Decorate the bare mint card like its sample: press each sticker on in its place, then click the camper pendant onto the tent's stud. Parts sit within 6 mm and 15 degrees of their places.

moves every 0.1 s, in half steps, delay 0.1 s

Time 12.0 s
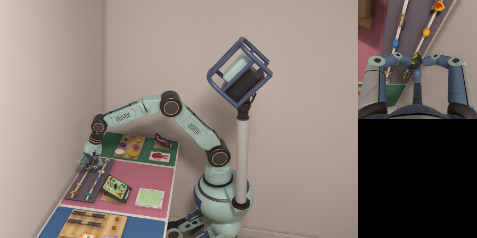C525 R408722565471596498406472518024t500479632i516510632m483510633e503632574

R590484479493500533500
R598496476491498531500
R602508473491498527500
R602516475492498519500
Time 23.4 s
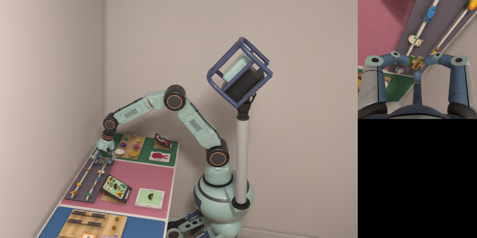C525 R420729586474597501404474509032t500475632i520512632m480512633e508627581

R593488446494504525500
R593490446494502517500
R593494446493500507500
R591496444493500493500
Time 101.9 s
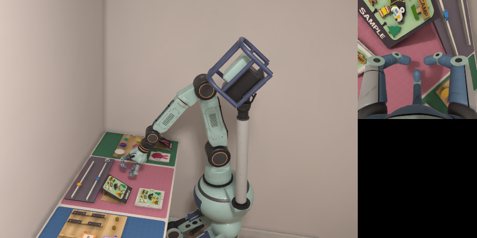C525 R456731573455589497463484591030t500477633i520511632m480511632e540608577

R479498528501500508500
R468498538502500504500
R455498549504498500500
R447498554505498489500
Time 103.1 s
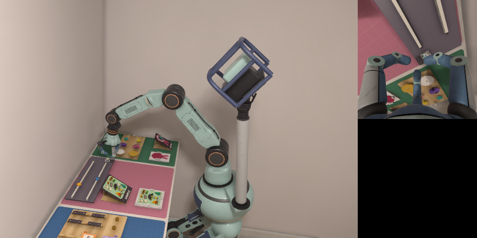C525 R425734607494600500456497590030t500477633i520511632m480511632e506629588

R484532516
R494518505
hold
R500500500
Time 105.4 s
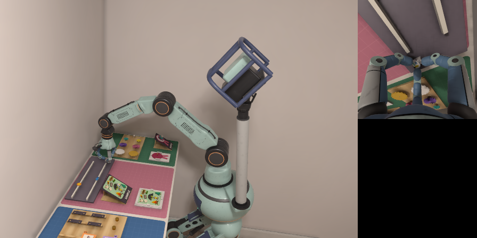C525 R421743611500600500455500590021t500481632i516509632m484509632e496641593

hold
R500488500t500502499
R506472495500500502500m503497498
R524456477501500512500
R546450457502500522500
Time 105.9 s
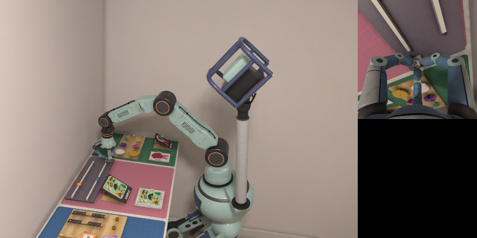C525 R421741611500600500455500590021t500481633i516509633m484509633e497639592

R565456443503502530500
R572472434503502534500
R577482430502500536500
R579490430499500534500
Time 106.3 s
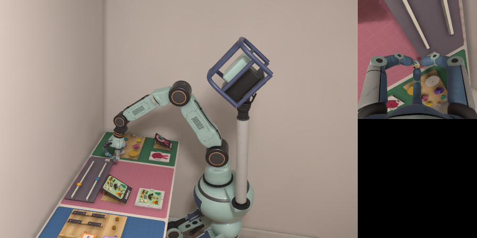C525 R433732599478597503458488590021t500481633i515509632m484509633e516620584

R575494432497500532500
R570496439495498529500
R566498441494498517500
R563500445493500507500
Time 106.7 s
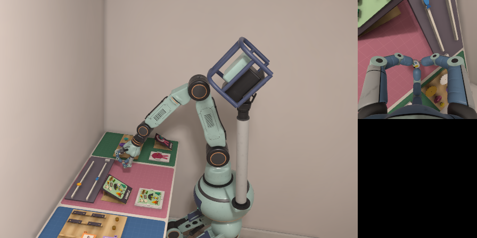C525 R449730584454589501461479590021t500481633i515509632m484509633e536609579

R549500453492500499500
R540500458493498493500
R538500460495498486500
R540500458496500480500
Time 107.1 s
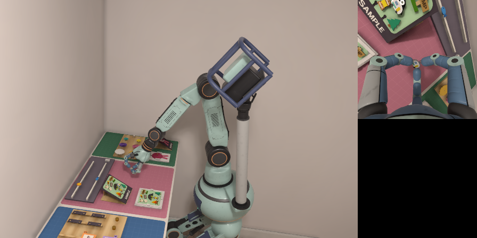C525 R461730574453588496461483591021t500481633i515509632m484509633e544607578

R551502449497500472500
R564506437499500466500
R569512431500500464500
R571518428502500462500
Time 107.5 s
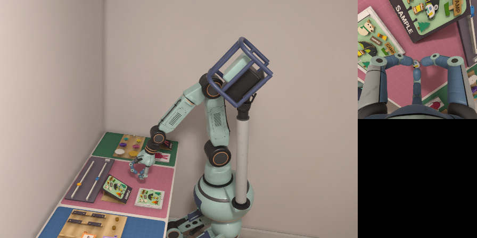C525 R473731562471595495459492591021t500481633i515509632m484509633e548606577

R567528431506500463500
R562538435509500467500
R540540458504502479500
R520536480
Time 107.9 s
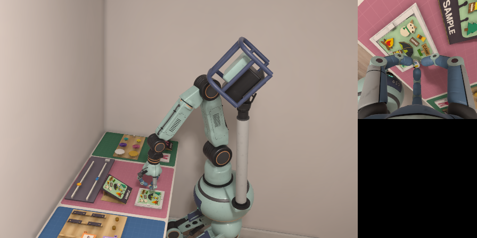C525 R488737548496600500458499591021t500481633i515509632m484509633e541608573

R507522493500500496500
hold
hold
hold
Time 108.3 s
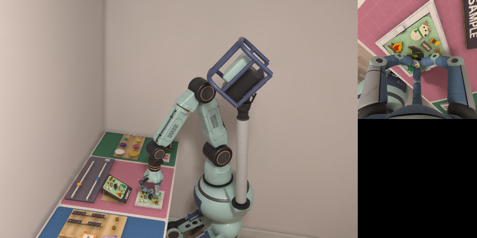C525 R491742545500600501458500591021t500481633i515509632m484509633e537610571

R498506502i498498499
R498510502
R498508500
hold
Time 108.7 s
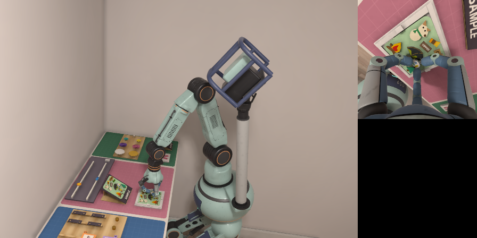C525 R491743545500600500459500591021t500481633i515509633m484509633e536610570

hold
hold
R502502500
R502506500
R500508502
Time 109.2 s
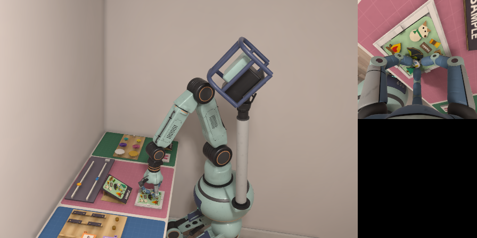C525 R491743545500600500459500591021t500481633i515509633m484509633e535610570

R500508502
R500506500
hold
hold
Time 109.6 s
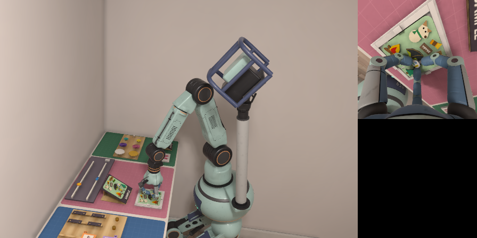C525 R491745546500600500459500591021t500481633i516508633m484509633e534611569

Rt500502499i498499499m502498499
Rt500501500i499500500m501499500
Rt500499500i501501500m499501500
Rt500496500i503502500m497502500
Rt500495500i504502500m496503500
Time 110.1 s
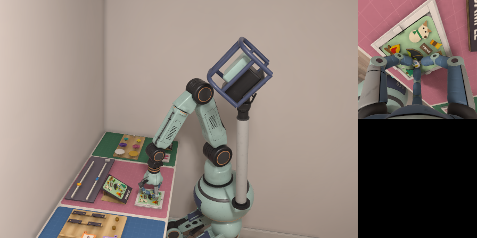C525 R491745545500600500459500591021t500481633i516509633m484509633e534611569

Rt500497500i504502500
Ri503502500
hold
hold
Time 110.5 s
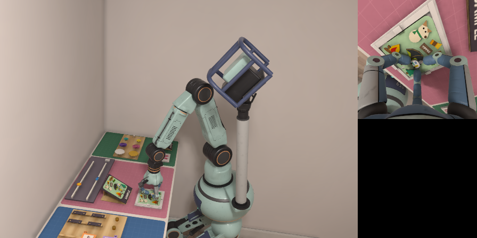C525 R491745546500600500459500591031t500477633i520511633m480511633e534611569

hold
R498492502502500502500
R497484508504500504500
R492488519511500505500
R487496528519500508500
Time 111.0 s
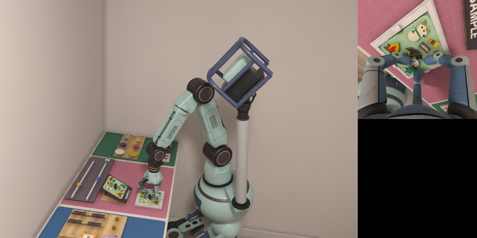C525 R490743546499600502459498591031t500477633i521512633m480512633e536610570

R488502521517500506500
R493506509509500505500
R498508502
R502510500
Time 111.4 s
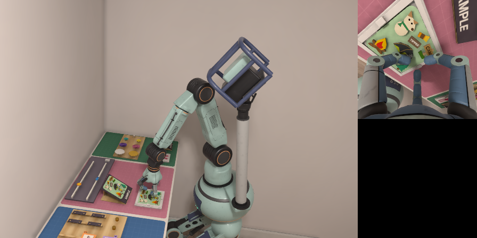C525 R488743551494599512459487590031t500477633i521512633m480512633e535611569

R502510498
R502512498
R502514498t500498502
R502514498t500496503
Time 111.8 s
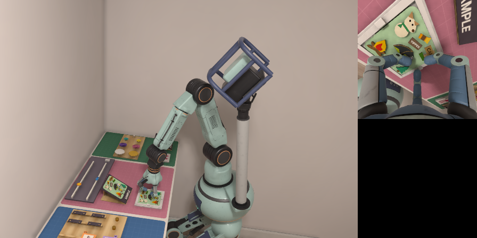C525 R488745550494599512459487590029t500479630i521512633m480512633e534611569

R502516498t500495505
R502518500t500494506
Rt500492508
Rt500490509
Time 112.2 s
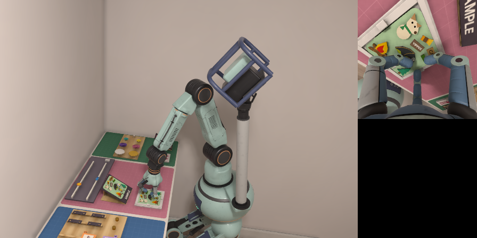C525 R489746549494599511459487590028t500482627i521512633m480512633e533612568

R500514502504500500500t500489510
Rt500487511
Rt500486511
Rt500485512
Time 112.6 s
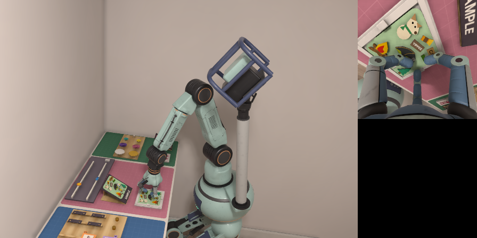C525 R489746549494599511459487590028t500482628i521512633m480511633e533612568

R500510504t500484512
R499502506t500482513
R499496506t500482512
R499492506t500483510
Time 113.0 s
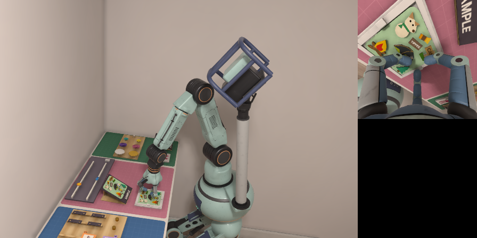C525 R488744550494599511459487590030t500478633i521512633m480511633e534611569

R498484504t500485507
R500476500
R500472500t500496501
R500474500t500510494
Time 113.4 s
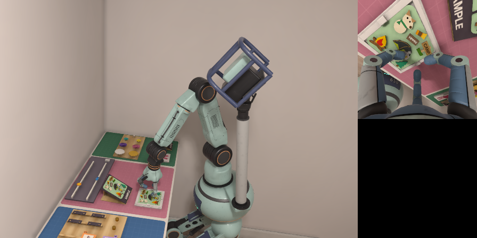C525 R488740551494599512459486590041t500462641i521512633m480511633e537610570

R500484500t500513493
Rt500512493
hold
hold
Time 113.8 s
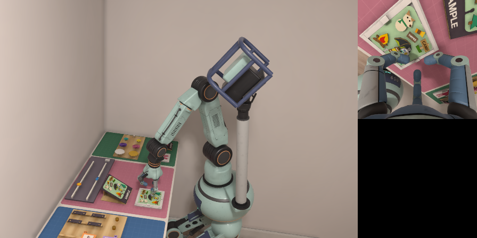C525 R488737551494599513459486590032t500475634i521512633m480511633e540608572

R500488500t500492500i507504500m493504500
R502472500498500502500t500494500i505503500m494503500
R510450499493498507500t500490504i515509511m485509511
R518434496487498513500t500488511i510506511m489506511
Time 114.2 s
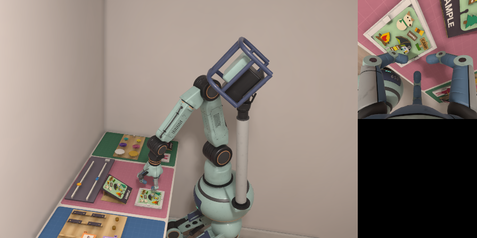C525 R488732551493599511459487590043t500470633i525514633m475514633e543607573

R525436493482498520500t500488511i510506510m490506510
R531444493480498522500
R531448493480498522500t500497503
R527454493480498520500
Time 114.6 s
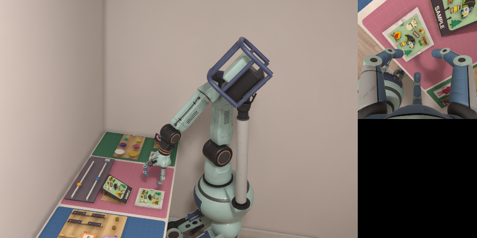C525 R494719549477597498459493591068t500458645i537521645m463521645e563603584

R519468494485500514500i500500501
R512480497491500509500t500499500
R504490498
hold
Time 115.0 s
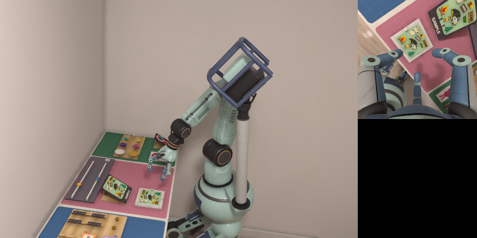C525 R497712548468594488459497591070t500457645i537521646m463521645e578604593

hold
hold
hold
hold
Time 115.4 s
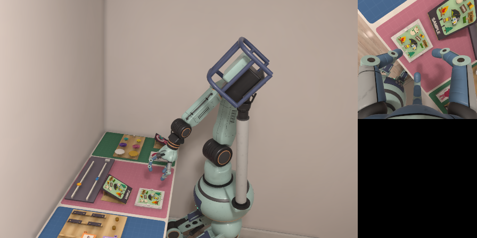C525 R498712548468594488459497591070t500457645i537521646m463521645e578604593

hold
hold
hold
hold
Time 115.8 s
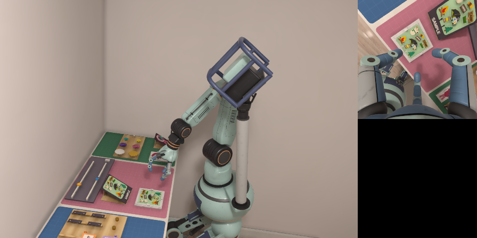C525 R497712548468594488459497591070t500457645i537521646m463521645e578604593

hold
hold
hold
hold
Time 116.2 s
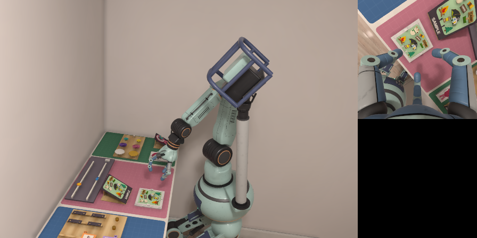C525 R498712548468594488459497591070t500457645i537521646m463521645e578604593

done
